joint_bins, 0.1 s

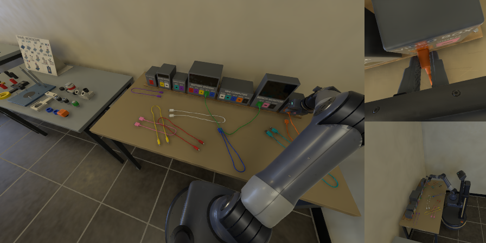R joints 29 51 56 18 49 -38, 675 -278 61, 48 0 -87, 0 -100 1, 17. Torso joints 414. Base. Camera 12 176 593, 58 19 -79, 31 -95 0

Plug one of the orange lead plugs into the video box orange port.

128 128 128 128 128 128 74 128 128 128 128
